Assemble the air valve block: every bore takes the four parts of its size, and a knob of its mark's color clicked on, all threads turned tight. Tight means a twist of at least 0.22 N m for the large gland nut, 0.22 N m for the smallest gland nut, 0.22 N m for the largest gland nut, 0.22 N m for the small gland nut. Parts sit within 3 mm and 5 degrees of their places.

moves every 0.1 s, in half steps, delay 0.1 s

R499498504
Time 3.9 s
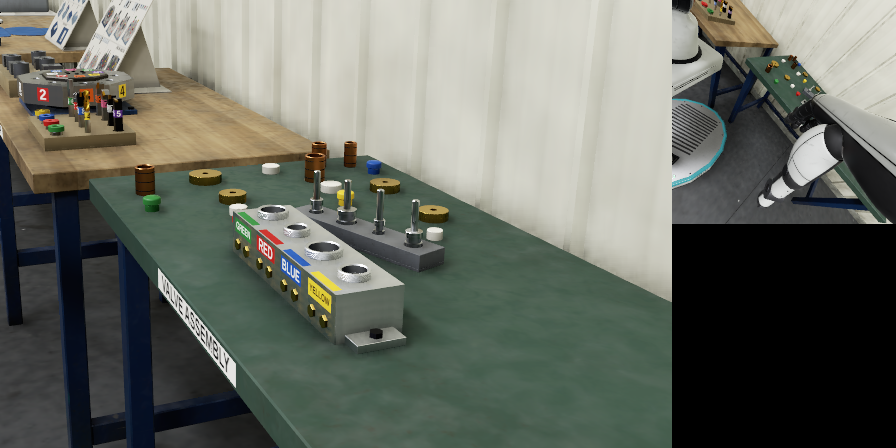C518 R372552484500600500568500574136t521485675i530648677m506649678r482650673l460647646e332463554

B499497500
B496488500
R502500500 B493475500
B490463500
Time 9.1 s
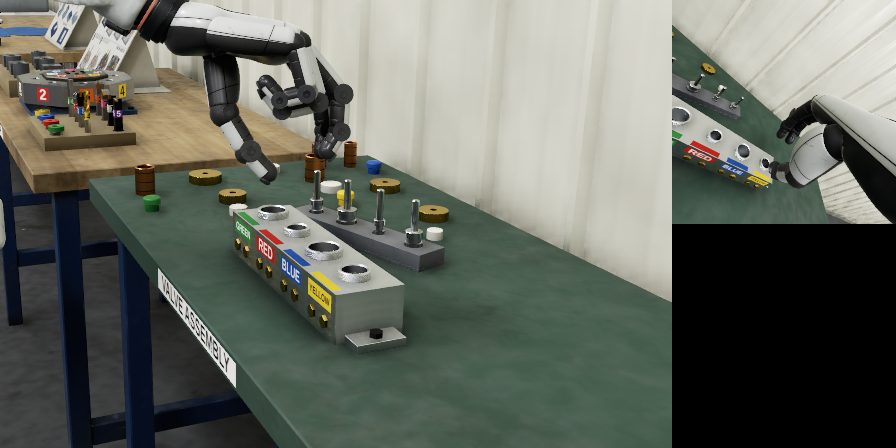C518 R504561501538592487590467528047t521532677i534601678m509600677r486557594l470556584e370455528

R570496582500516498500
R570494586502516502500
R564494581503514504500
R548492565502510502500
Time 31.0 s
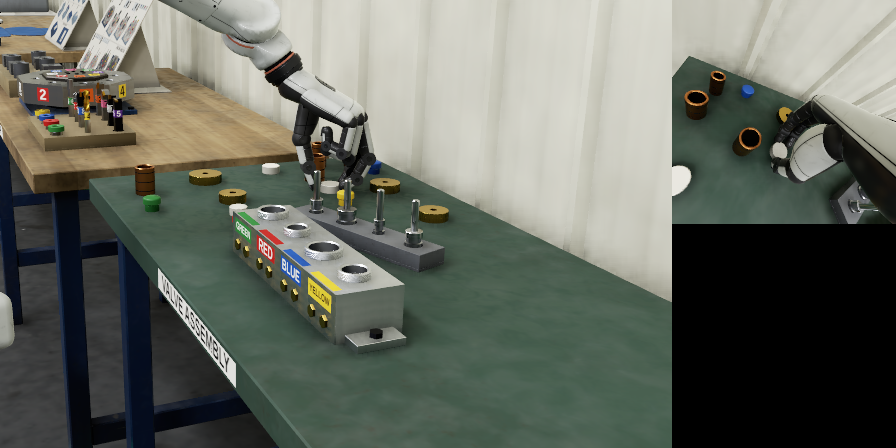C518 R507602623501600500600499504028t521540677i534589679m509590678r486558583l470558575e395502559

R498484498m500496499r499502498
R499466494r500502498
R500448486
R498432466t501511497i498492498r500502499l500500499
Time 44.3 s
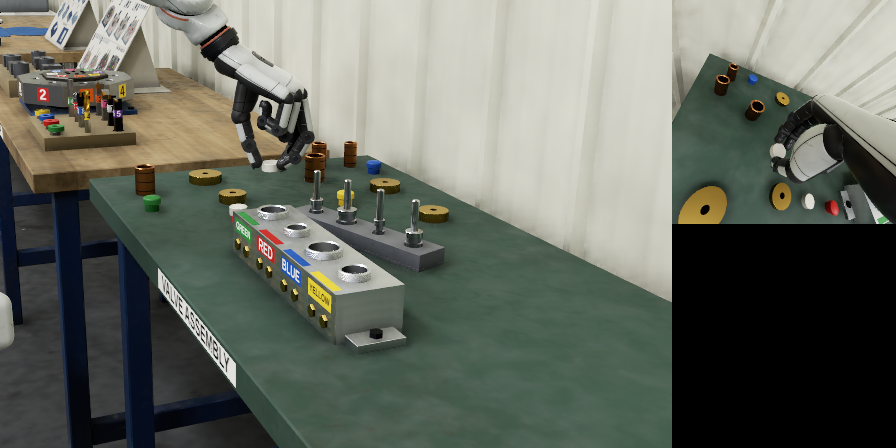C518 R483591611501600501600499502023t521541676i534587678m509585677r486560579l469560573e372492543

R508480394498502502500
R505480396
R506480394498502500500
R507482396
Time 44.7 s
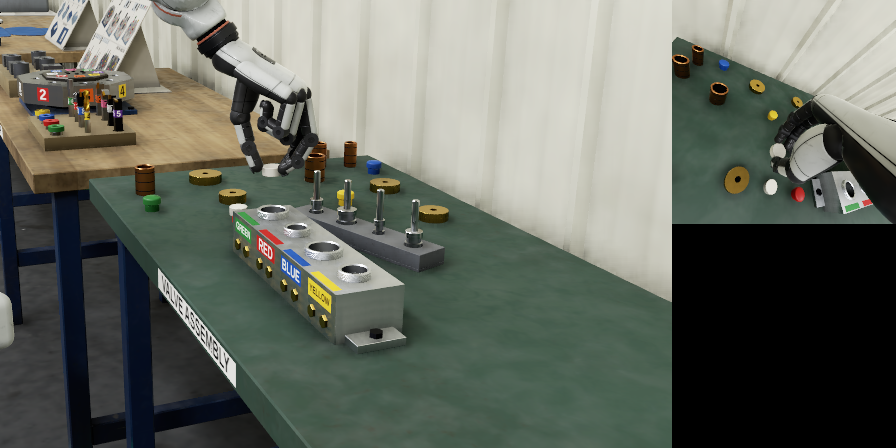C518 R485586585501600501600499502023t521541676i534587678m509585677r486560579l469560573e364491535

R507484396
R506486394
R505486396
R507486400500502500500
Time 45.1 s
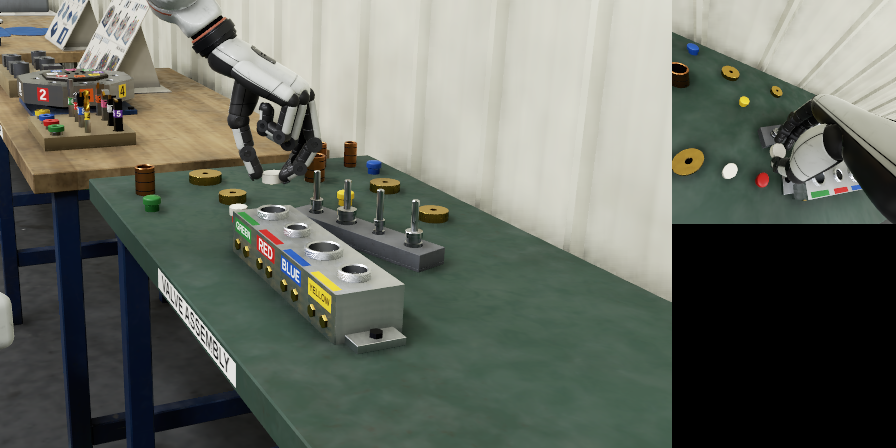C518 R487583565501600501600499501023t521541676i534587678m509585677r486560579l469560573e357490532

R506490404
R505494412
R505498430
R503500448
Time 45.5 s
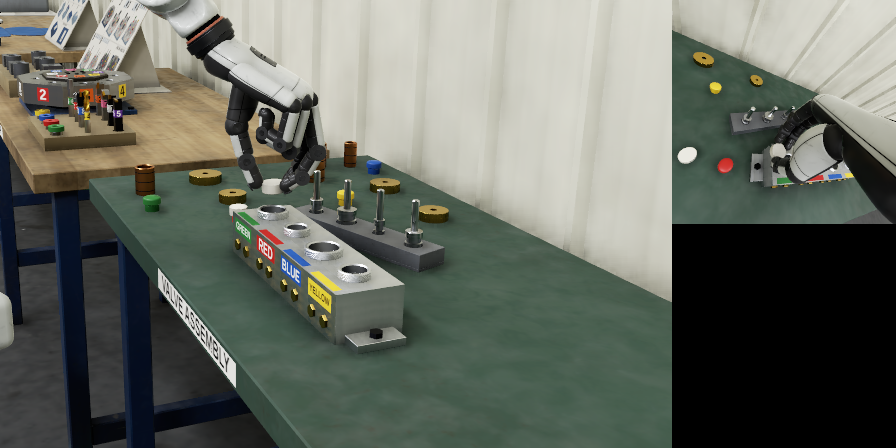C518 R489582545501600501600499501023t521541676i534587678m509585677r486560579l469560573e356490533

R502504466
R501506480
R499504490
R499502496
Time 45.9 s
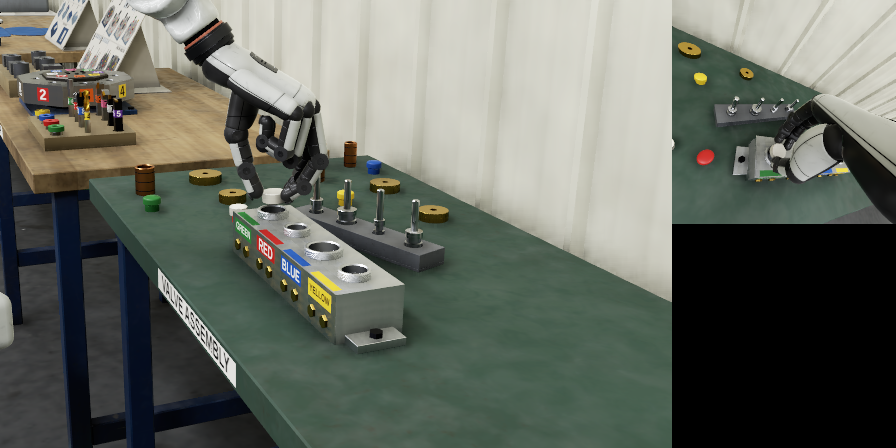C518 R489583539501600501600499501023t521541676i534587678m509585677r486560579l469560573e356490533

R500500500498500500500
hold
Rm500496499r499501500
hold
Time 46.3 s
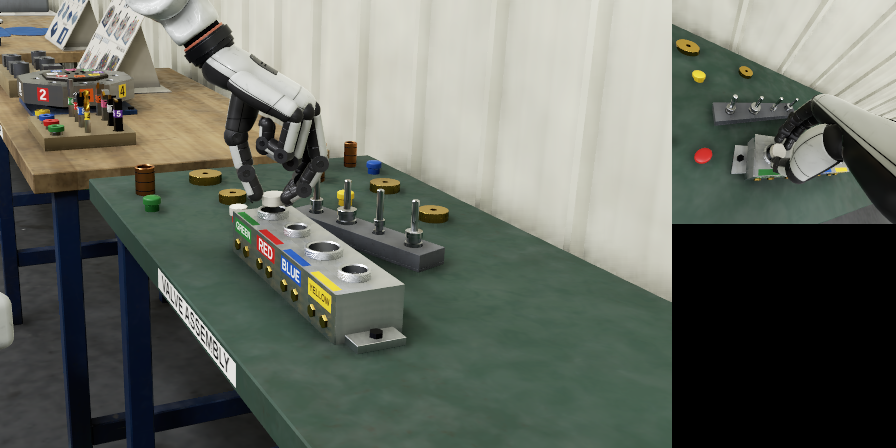C518 R489583538501600500600499501023t521541676i534587678m509585678r486560579l469560573e356490533

hold
hold
hold
R498500502
hold
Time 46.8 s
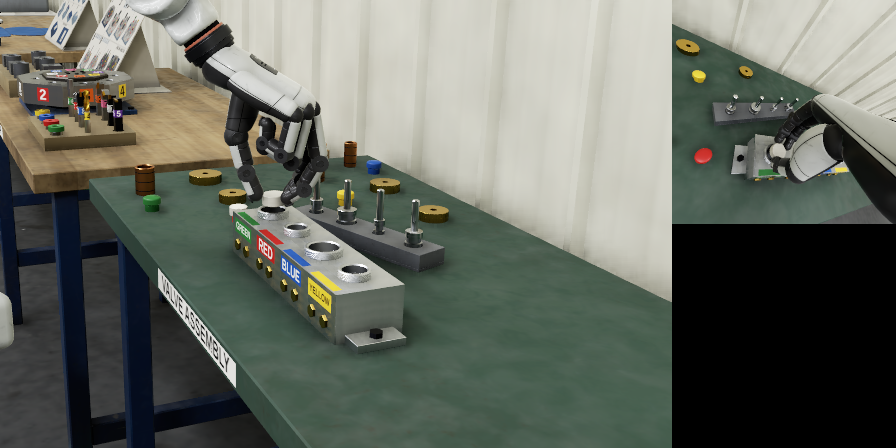C518 R489583539501600500600499501023t521541676i534587678m509585678r485561580l469560573e356490533

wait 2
R500502502
R500506502
R498510500
R498512500
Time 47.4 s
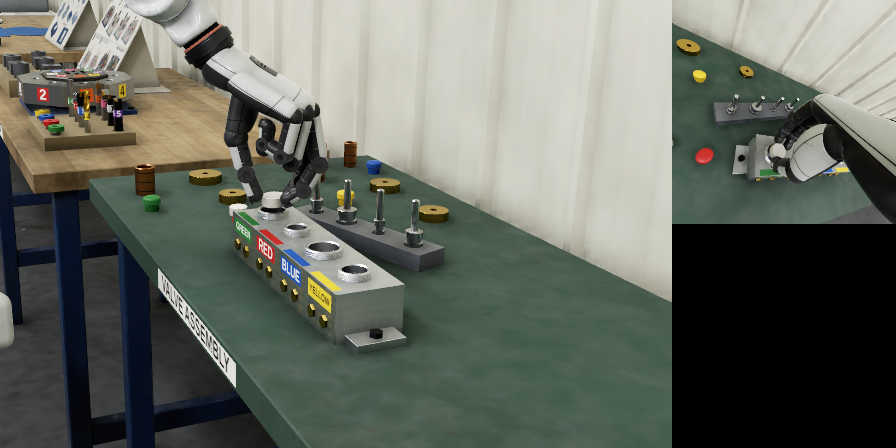C518 R489584539501600500600499501023t521541676i534587678m509585678r485561580l469560573e357490533

R500508500
R500506500
hold
hold
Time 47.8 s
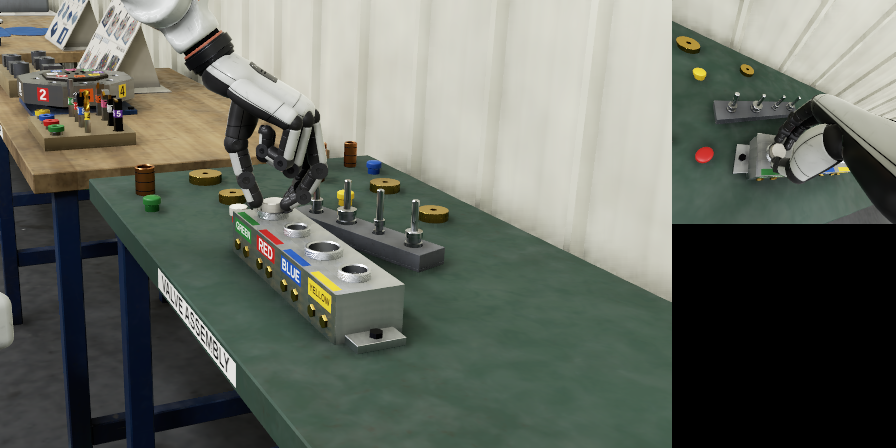C518 R489585539501600500600499501023t521541677i534587677m509584677r485561580l469560573e357490533

Rt501508498i500497500m499498500
R498504500500498500500t500503499i500499500m500499500
Rt500499500i500501500m500501500
R498506500t500499500
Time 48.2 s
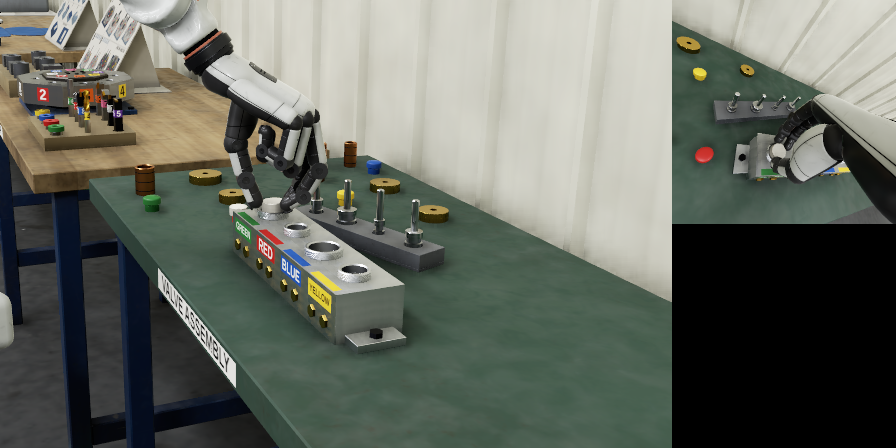C518 R489585539501600500600499502025t521540677i534587678m509584677r485561580l469560573e357490533

Rt500499500i500502500m500503500
Rt500498500i500503500m500504501
Rt500495500i500506500m500510501r500499502l500499502
Rt500494500i500508500m500516502r500498506l500500504
